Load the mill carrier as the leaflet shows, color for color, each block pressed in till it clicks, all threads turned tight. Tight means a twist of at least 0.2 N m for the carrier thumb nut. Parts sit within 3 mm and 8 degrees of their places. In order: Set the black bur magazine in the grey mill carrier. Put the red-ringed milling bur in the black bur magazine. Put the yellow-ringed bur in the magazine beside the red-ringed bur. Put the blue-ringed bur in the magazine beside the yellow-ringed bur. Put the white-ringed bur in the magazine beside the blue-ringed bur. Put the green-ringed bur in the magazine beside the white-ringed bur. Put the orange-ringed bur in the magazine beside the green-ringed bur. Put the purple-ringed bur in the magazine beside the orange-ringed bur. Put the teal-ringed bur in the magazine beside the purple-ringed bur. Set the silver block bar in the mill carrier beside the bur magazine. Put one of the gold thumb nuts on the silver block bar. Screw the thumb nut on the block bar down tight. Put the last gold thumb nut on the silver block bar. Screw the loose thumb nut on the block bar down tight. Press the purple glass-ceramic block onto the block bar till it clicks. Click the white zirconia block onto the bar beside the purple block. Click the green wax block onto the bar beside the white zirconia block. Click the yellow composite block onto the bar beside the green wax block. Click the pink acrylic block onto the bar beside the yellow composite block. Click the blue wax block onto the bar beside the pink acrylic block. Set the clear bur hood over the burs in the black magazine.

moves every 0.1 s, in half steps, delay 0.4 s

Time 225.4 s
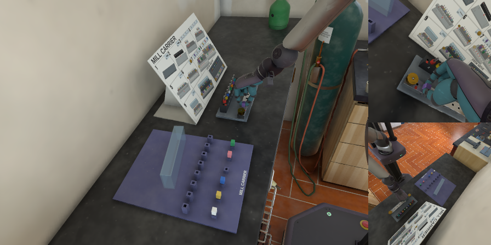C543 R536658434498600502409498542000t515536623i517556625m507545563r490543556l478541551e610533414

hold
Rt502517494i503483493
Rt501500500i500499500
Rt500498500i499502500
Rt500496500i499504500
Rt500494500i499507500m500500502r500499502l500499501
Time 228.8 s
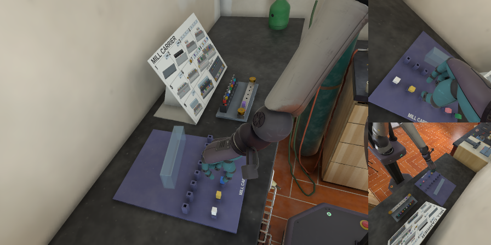C543 R500645338500600500406500533011t515528624i515565626m506543574r490540566l479539560e571522355

hold
hold
hold
hold
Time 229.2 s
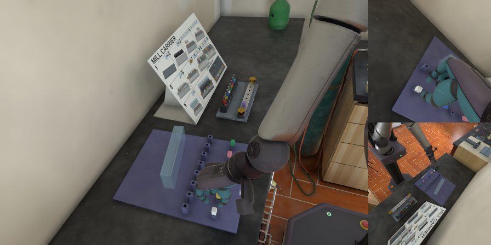C543 R497651329500600501405500532011t515528624i515565626m506543574r490540566l479539560e565527352

hold
R504498503
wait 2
R504510503
R504522503
R504534503
R504538503
R503536501
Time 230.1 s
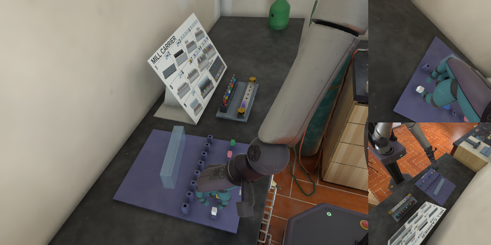C543 R497652329500600500405500532011t515528624i515565626m506543574r490540566l479539560e565527352

R503528501498500501500
R503518501
hold
hold
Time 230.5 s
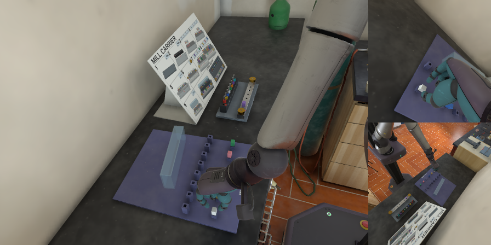C543 R497657329500600500405500532011t515528624i515565626m506543574r490540566l479539560e561531352

hold
hold
Rt500505500i500494500
hold
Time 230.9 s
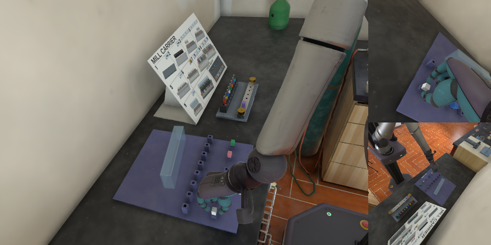C543 R497660329500600500405500532011t515528624i515565626m506543574r490540566l479539560e559532352

Rt500505500i500494500
Rt500505500i501494500
Rt500505500i501494500
Rt500502499i500496499
Rt501508497i501491496m500500498r500501499l500501499
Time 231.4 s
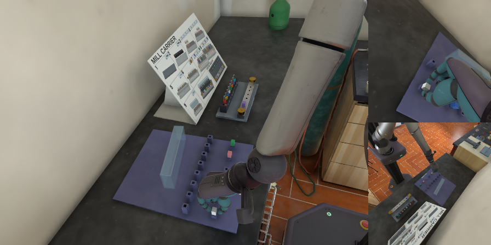C543 R497660329500600500405500532004t515532625i516560626m506543574r490540566l479539560e559532352

Rt502514495i503486494m500500497r500500497l501500497
R503488501t502517494i503485494m500500497l501501497
R503468501m500500497r500500497
R513448512i502485494m500500497r500500497l501500498
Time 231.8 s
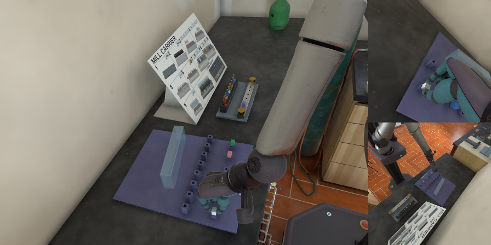C543 R497660329500600500405500532002t515534625i516557626m506543574r490540566l478539559e559532352

R527432531500502500500m500500497r500500497l500500498
R549436558m500500497r500500497l500500498
R569450584500502500500
R581466605m500500497r500501497l500501498
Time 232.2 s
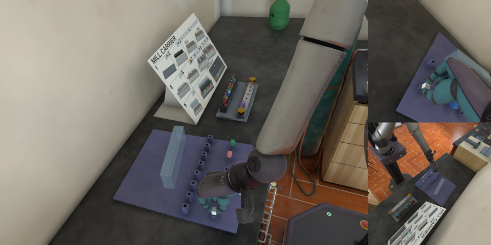C543 R497658329500600500405500532000t515535624i517557626m506544570r490540562l479540556e562530352

R583480617500502500500
R579486626m500500497l500501498
R571490634500504500500t503515495m500501498r499501499
R564490638
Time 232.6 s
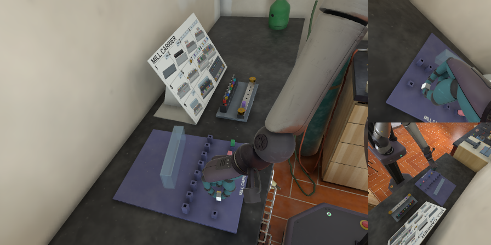C543 R504649338500600500405500533000t515535624i517557625m506544567r490540559l479540554e573521356

R556490640
R553490641500502500500r500501499l500501499
R549490643
R547490644503504501500
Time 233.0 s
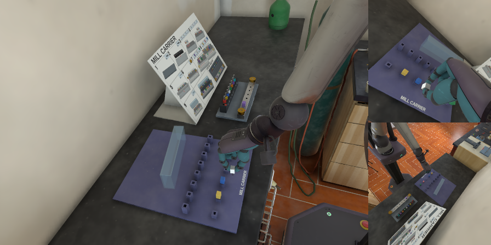C543 R515646357499600500406499534000t515535624i517557625m506544563r490541557l478541552e583516365

R545488643
R543488644
R541488645501502502500
R539490646
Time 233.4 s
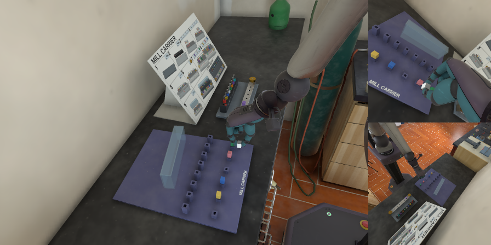C543 R522645379499600500406499535000t515535624i517557625m506545563r490542556l478542551e591515376

R541490645501504502500
R539492646
R541494645
R539508641
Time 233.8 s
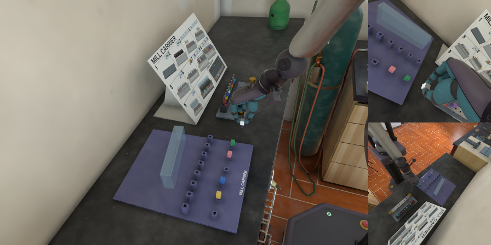C543 R528643401499600501407499536000t515535624i517557625m506545563r490542556l478542551e602517388

R538528633501504502500
R531548607
R520560571
R512554537
